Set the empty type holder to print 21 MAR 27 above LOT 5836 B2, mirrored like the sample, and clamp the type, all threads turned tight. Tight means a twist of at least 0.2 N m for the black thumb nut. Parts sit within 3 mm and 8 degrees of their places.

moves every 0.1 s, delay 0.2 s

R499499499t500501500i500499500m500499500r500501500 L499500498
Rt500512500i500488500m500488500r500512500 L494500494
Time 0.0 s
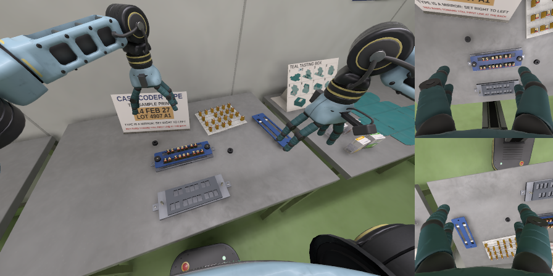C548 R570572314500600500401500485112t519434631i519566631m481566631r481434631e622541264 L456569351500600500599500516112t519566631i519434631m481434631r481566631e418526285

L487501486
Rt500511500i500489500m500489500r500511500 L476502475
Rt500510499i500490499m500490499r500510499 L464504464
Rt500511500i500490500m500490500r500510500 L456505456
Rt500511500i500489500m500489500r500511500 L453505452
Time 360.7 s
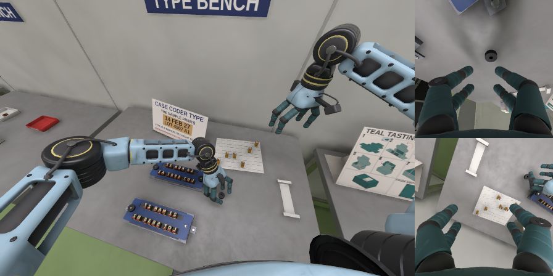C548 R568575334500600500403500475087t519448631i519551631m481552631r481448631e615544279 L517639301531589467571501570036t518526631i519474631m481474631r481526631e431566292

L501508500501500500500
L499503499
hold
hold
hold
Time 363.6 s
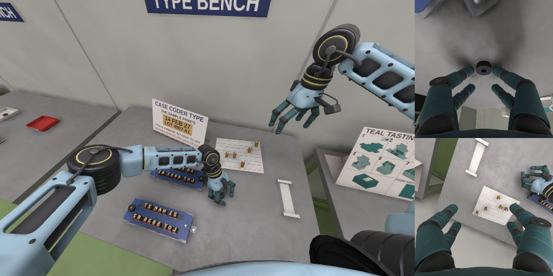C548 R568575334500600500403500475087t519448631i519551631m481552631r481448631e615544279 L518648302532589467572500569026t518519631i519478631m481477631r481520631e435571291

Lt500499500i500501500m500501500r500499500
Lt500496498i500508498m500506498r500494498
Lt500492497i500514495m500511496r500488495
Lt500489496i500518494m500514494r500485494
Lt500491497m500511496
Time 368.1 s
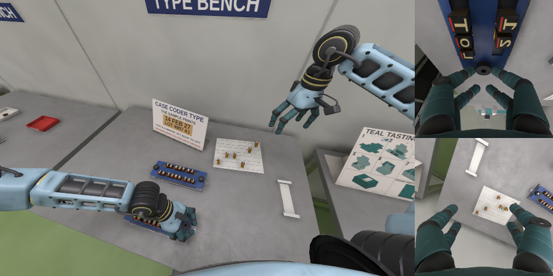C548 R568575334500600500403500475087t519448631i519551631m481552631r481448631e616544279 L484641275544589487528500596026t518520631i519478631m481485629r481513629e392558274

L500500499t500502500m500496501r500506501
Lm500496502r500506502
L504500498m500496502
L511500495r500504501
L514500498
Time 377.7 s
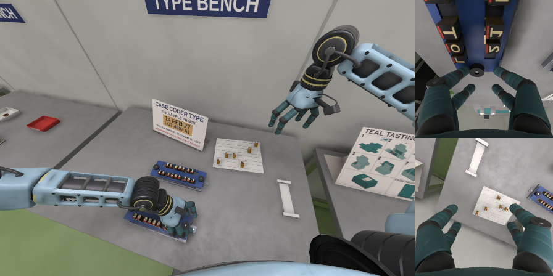C548 R568575335500600500403500475087t519448631i519551631m481552631r481448631e616544279 L482642277544589487528500596034t519523631i519474632m481476631r481523631e389558271

L517500487i500499500e512505513
L520500490
L519500504t499493499i500498501
L514499519t499492499
L502499523500499500500
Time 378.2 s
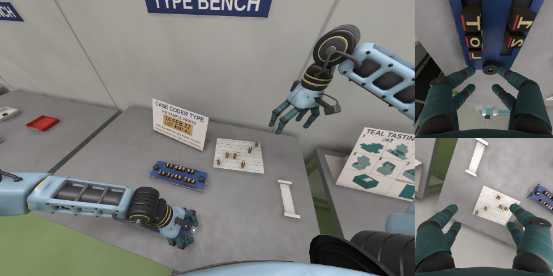C548 R568575334500600500403500475087t519448631i519551631m481552631r481448631e616544278 L486641271543589488528500596034t519528632i519478631m481476631r481523631e393560274

L490500517t501500500
L483500511t500502500
L479500507
L480500493t500501500i500509498e486494486
L485500478i500511498e487497486
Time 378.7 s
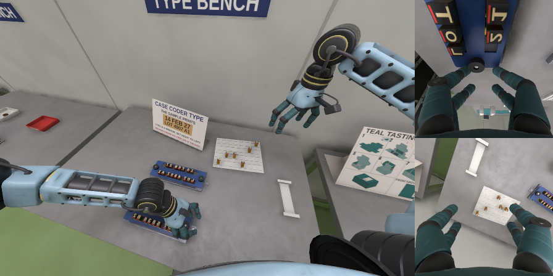C548 R568575335500600500403500475087t519448631i519551631m481552631r481448631e615544279 L485641278544589487527500596039t518523631i519468632m481476631r481523631e392559274

L497500474i500510498
L509500480i500502499
L517500487i500499500
L520500490
L519500504t499493500
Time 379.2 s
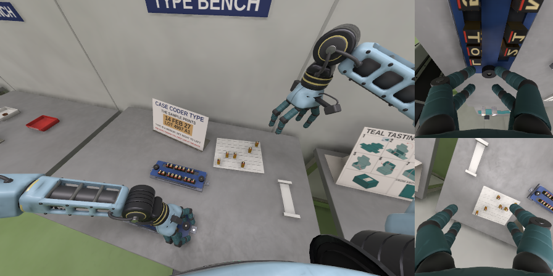C548 R568575334500600500403500475087t519448631i519551631m481552631r481448631e616544279 L482641272544589489527499596033t519528631i519479630m481476631r481523631e391559272

L514500519t499492499
L502500523t500494499
L491500517t500499500
L483499511t500501500e491492492
L479500507t500502500
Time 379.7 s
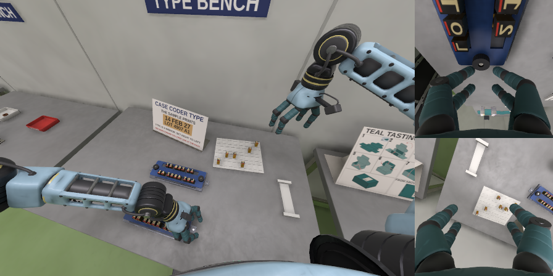C548 R568575334500600500403500475087t519448631i519551631m481552631r481448631e615544279 L487641277543589488527500596031t518522631i519475631m481476631r481523631e394560276

L480500493i500508499
L485500478i500511498
L497500474i500510498
L509500480i500503500
L516500487i500499500
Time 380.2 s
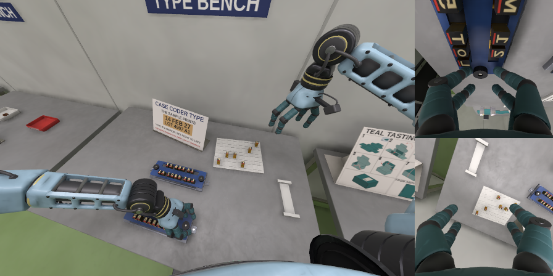C548 R568575335500600500403500475087t519448631i519551631m481552631r481448631e616544279 L481642275544589488527500596031t518523631i519477631m481476631r481523631e389559270

L520500490t500496500
L519500504t500493499e518502517
L514500519t500492499
L502499523t500494499
L491499517t500499500
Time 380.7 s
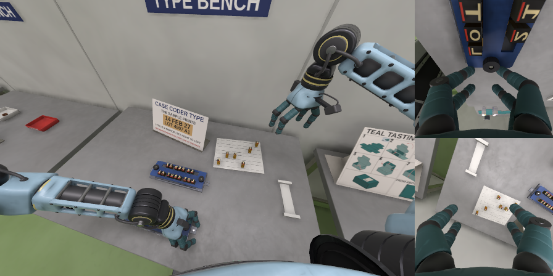C548 R568575334500600500403500475087t519448631i519551631m481552631r481448631e615544278 L487642272543589488527500596032t519525631i519477631m481476631r481523631e394560276

L483500511t500501500
L479500507i500504500
L480500493i500508499
L485500478t500501500i500511499
L497500475i500510498
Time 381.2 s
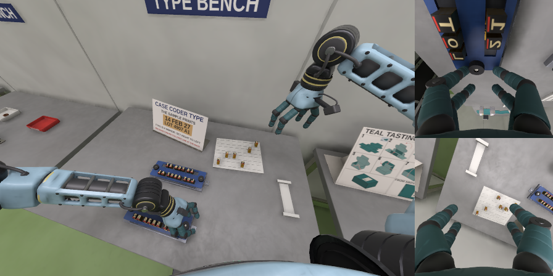C548 R568575335500600500403500475087t519448631i519551631m481552631r481448631e615544279 L483642279544589488527500596038t519523631i519469632m481476631r481523631e391559273

L509500481i500502499
L517500487i500499500
L520500490e516505516
L519500504t499493500
L514500519t499492499
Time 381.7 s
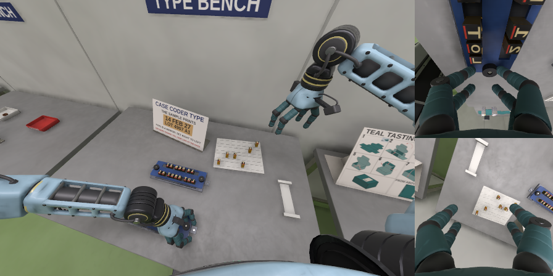C548 R568575334500600500403500475087t519448631i519551631m481552631r481448631e616544278 L484642272543589488527499596036t519529632i519478631m481476631r481523631e392561273

L502499523t499494499
L490499517t500499500
L483500511t500501500
L479500507
L481500493i500509498
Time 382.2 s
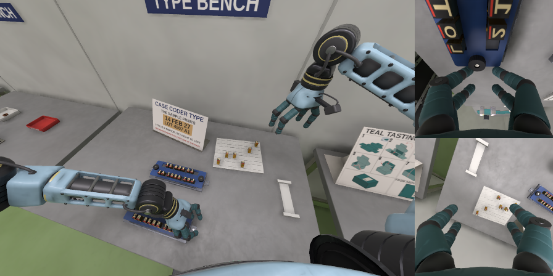C548 R568575335500600500403500475087t519448631i519551631m481552631r481448631e615544279 L486642278543589487527500596035t518522631i519471632m481476631r481523631e393559275

L485500478t500501500i500511498
L497500474i500510498
L509500480i500502500e505503505
L517500487i500499500
L520500490
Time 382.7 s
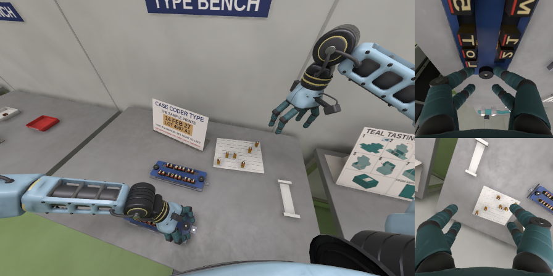C548 R568575334500600500403500475087t519448631i519551631m481552631r481448631e616544279 L481642273544589488527500596031t518525631i519479630m481476631r481523631e389559271

L519500504t500493499
L514500519t500492499
L502500523t500494499
L490500517t500499500
L483499511t500501500
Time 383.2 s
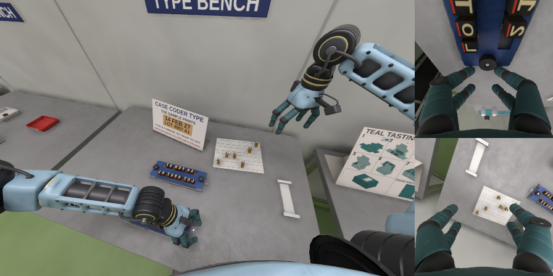C548 R568575334500600500403500475087t519448631i519551631m481552631r481448631e615544279 L488642275543589488527500596029t518523631i519477631m481476631r481523631e395561277

L479500507i500504500
L480500493t500502500i500508499
L485500478i500511499e487497486
L497500475i500510498
L509500481i500505499
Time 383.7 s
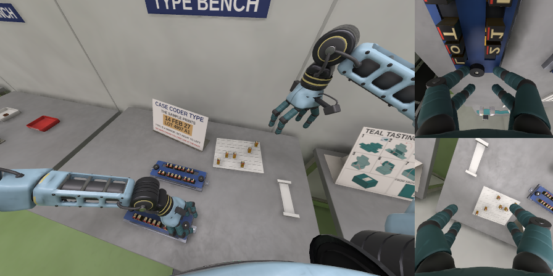C548 R568575335500600500403500475087t519448631i519551631m481552631r481448631e615544279 L482642278544589488527500596034t518523631i519473632m481476631r481523631e389559271

L517500487i500500499
L519500489t500496500i500497501
L517500497t500493500i500497501
L512500506t500492499
L506500509t500493499
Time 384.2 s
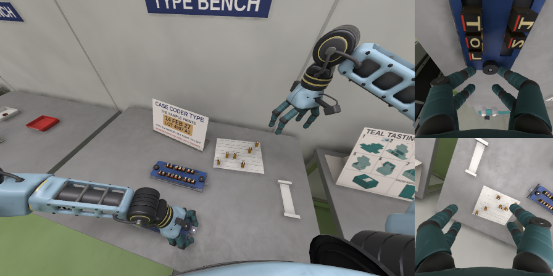C548 R568575334500600500403500475087t519448631i519551631m481552631r481448631e616544278 L485642271543589488527500596034t519529632i519478631m481476631r481523631e393561274

Lt500498499i500499500
Lt500501500
hold
Lt500502501
hold
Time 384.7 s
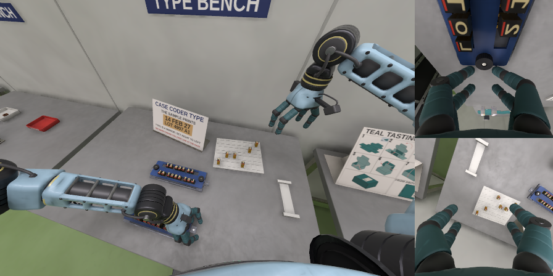C548 R568575334500600500403500475087t519448631i519551631m481552631r481448631e616544279 L488642274543589488527500596029t519522631i519477631m481476631r481523631e394561276

Lt500501500
L500500500
L501500506
L502500512
L496500512
L488499509
L481499507
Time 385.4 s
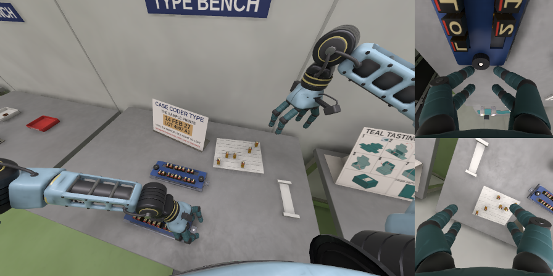C548 R568575334500600500403500475087t519448631i519551631m481552631r481448631e616544279 L488642276543589488527500596031t519524631i519476631m481476631r481523631e395561276

L477500506i500504499e488491489
L479500493i500508498
L484500479i500511498
L497500475500501500500i500510498
L509500480i500502500
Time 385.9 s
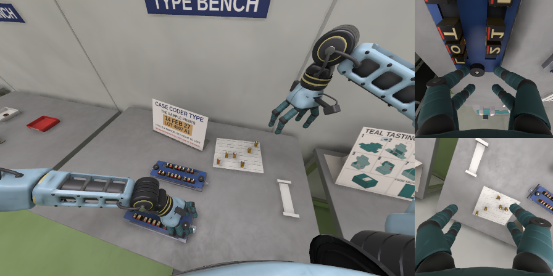C548 R568575335500600500403500475087t519448631i519551631m481552631r481448631e616544279 L482642278544589488527500596034t519524631i519474631m481476631r481523631e390559272

L517500486
L520500490i500497501
L519500504t499493499
L514500519t499491499
L502500523
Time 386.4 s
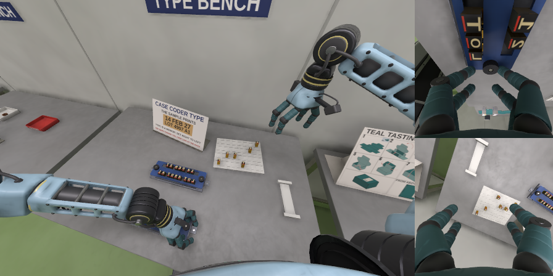C548 R568575334500600500403500475087t519448631i519551631m481552631r481448631e616544278 L485642271543589488528500596035t519529632i519477631m481476631r481523631e393561274

L491500517t500499500e496493498
L483500511t500502500e490492492
L479500507i500504499e487491489
L480500493i500508498
L484500478i500511498
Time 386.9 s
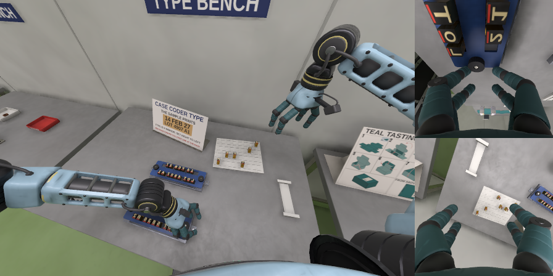C548 R568575335500600500403500475087t519448631i519551631m481552631r481448631e615544279 L485642278544589487527501596038t518523631i519469632m481476631r481523631e392559274

L497500475i500510498
L509500481i500503500
L517500487i500499500
L520500490t500496500
L519500504
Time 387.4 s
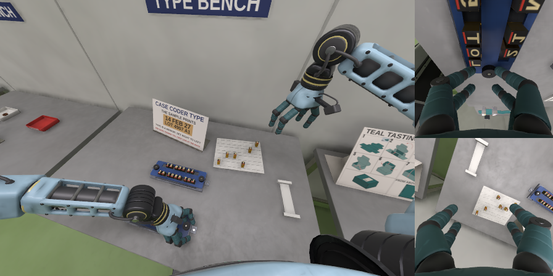C548 R568575334500600500403500475087t519448631i519551631m481552631r481448631e616544279 L482642272544589488527500596033t519528631i519479631m481476631r481523631e391560272

L514500519t500492499
L502500523t500494499
L491499517t500499500e496493498
L483499511t500501500e490491492
L479500507
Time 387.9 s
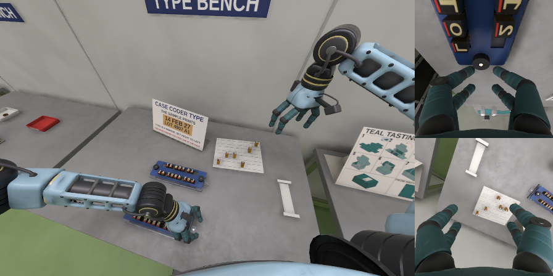C548 R568575334500600500403500475087t519448631i519551631m481552631r481448631e615544279 L487642277543589487528500596031t519521631i519475631m481476631r481523631e394561276

L480500493i500508499
L484500478t500501500i500511498
L497500475i500510499
L509500481i500503500
L517500487i500499500
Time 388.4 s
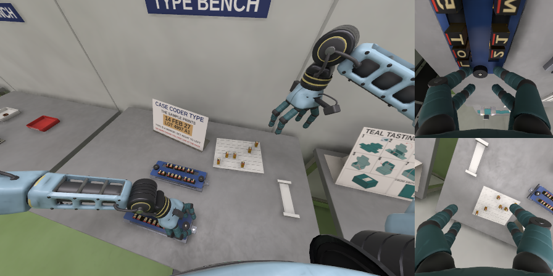C548 R568575335500600500403500475087t519448631i519551631m481552631r481448631e616544279 L481642275544589487527500596030t519523631i519477631m481476631r481523631e389559270

L520500489
L518500496t499494499i500498500
L513500506500499500500t499492499e512500512
L505499510500493500500t500493499
L499499509500487499500t500498500
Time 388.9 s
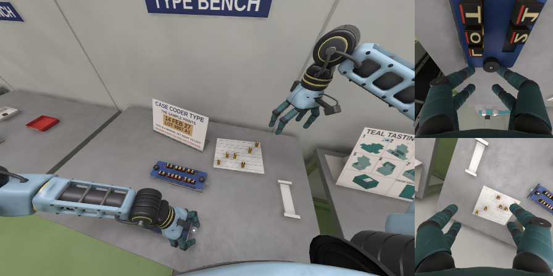C548 R568575334500600500403500475087t519448631i519551631m481552631r481448631e616544278 L486642271543589488528500596032t519526631i519477631m481476631r481523631e393562274

L495499506500482499500t500501500
L495500503500481499500
L495499502500480500500
L495500501500480500500
L496499502500480500500e493509489
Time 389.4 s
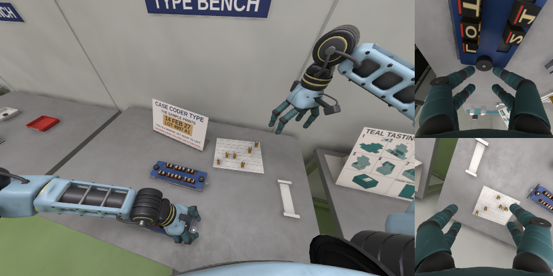C548 R568575334500600500403500475087t519448631i519551631m481552631r481448631e616544279 L486642275546589497507500600030t518523631i519477631m481476631r481523631e391564271

L495500502500480500500e494510489
L496499502500480500500e494510490
L495499502501481500500e496511490
L497499501501486500500
hold
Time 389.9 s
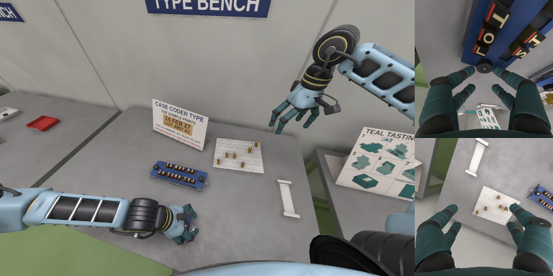C548 R568575334500600500403500475087t519448631i519551631m481552631r481448631e616544279 L485642277544589510478500598030t518523631i519477631m481476631r481523631e388569266

hold
hold
hold
hold
hold
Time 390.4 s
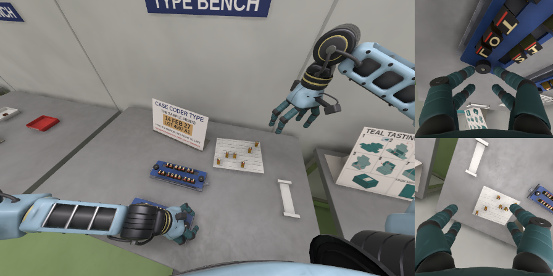C548 R568575334500600500403500475087t519448631i519551631m481552631r481448631e615544279 L484641277543589514469500595030t518523631i519477631m481476631r481523631e387570265

hold
L500500498
hold
hold
L500500499
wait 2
L500502499t500496500i500504500m500505500r500495500
L499504499
L499504499t500496500i500504500m500505500
Lt500496500i500499500m500505500r500495500
Lm500505500r500496500
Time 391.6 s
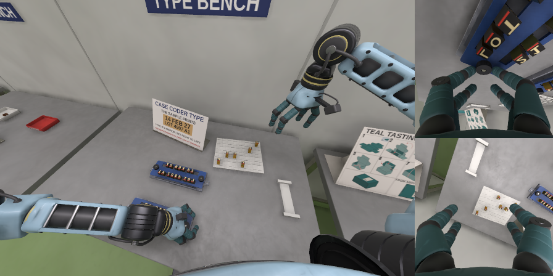C548 R568575335500600500403500475087t519448631i519551631m481552631r481448631e615544279 L484642277543589514469499595025t518521631i519479631m481480631r481519631e388570265

Lt501496500
Lt501496500r500498500
L500503498499501500500t501496500
L500503497499508500500t501496498i500508498m500508497r500493497
L500503496499516499500t500486495i500523492m500521490r500479491
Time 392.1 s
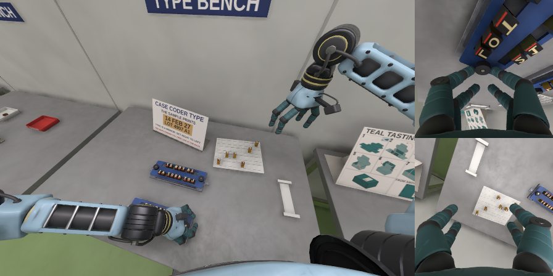C548 R568575334500600500403500475087t519448631i519551631m481552631r481448631e615544279 L484642277543589515470499595025t518519631i519477631m481485631r481515631e388570266

L500503496499522499500t500479490i500534483m500531481r500470482
L499502496499525500500t500478490i500535482m500527483r500473483e505481513
L497502496499526500500i500535482m500523485r500477485e507479515
L495502495500526501500i500533482m500522486r500478486e509479516
L493502495500526501500t500482492i500532483m500521487
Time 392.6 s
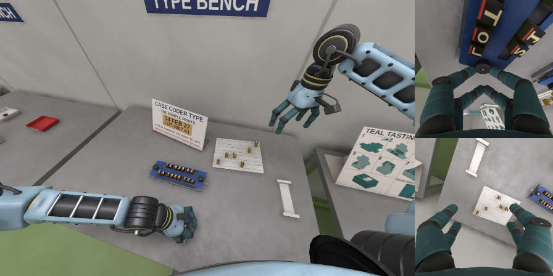C548 R568575334500600500403500475087t519448631i519551631m481552631r481448631e614544279 L485642276546589501497500600019t519515629i519480631m481495627r481505627e388565269

L491502496501526501500i500529485r500479488
L490501497501526501500t500485494i500525487m500519489r500481489
L488501498501526502500t500487494i500522488m500517490r500483490
L487502499501527502500t500490496i500517491m500513493r500487493
L487502501501525502500t501494498i500511495m500509496r500491496
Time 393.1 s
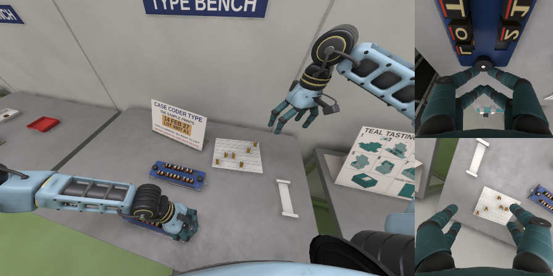C548 R567575335500600500403500475087t519448631i519551631m481552631r481448631e613544280 L485643274545588485533500594009t518512628i519487629m481495627r481505628e391560275

L488502503501518502500t501493498m500510496r500490496
Lt501493498i500510496m500509496r500491496
L489502505i500509496m500509496r500491496
Lt501494498i500508497m500507497r500493497
Lt501495499i500506498m500505498r500495498
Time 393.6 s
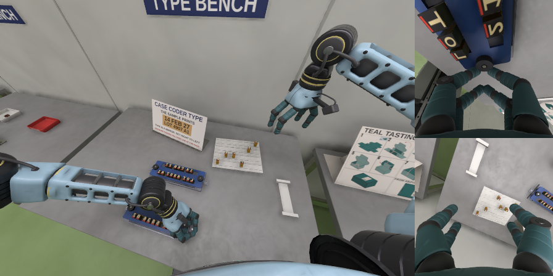C548 R567575335500600500403500475087t519448631i519551631m481552631r481448631e613544281 L484643273540588475554500584010t518513629i519487629m481495628r481506628e394559279

Lt501496499i500505498m500504499r500496499
Lt501496499i500504498m500503499r500497499
Lt501497499i500502499m500501500r500499500
Lt501499499i500500499m500499500r500501500
Lt500499500i500499500m500498501r500502501
Lt500499500
L494501503m500501500r500499500
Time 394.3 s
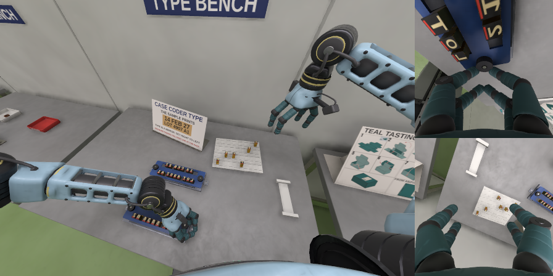C548 R567575335500600500403500475087t519448631i519551631m481552631r481448631e614544280 L484642274539589475554500584018t518518631i519483630m481493629r481508629e394558278

Lt501498499i500501500m500500499r500500499
Lt501500499i500499500m500498500r500502500
L496501502500499501500t501502499i500498500m500493500r500507500
L497500502500491500500t501508499i500492500m500485501r500514501
L498499502500483500500t501509499i500491500m500486501r500514501
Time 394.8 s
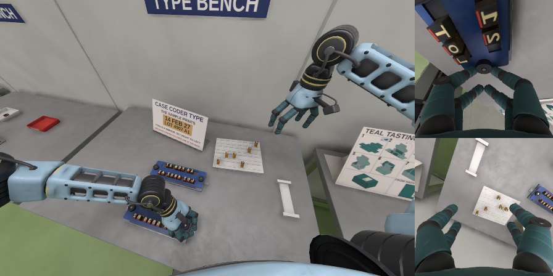C548 R568575335500600500403500475087t519448631i519551631m481552631r481448631e615544279 L484642274538589475554500584023t518520631i519481631m481491629r481510629e395558278

L499499501501478500500t501508500i500491500m500489501
L500499500501476500500t500500501i500492500m500494501r500506501e491502491
L500499501501475500500i500500501
L500499501500475500500i500503500
L500499501500475500500
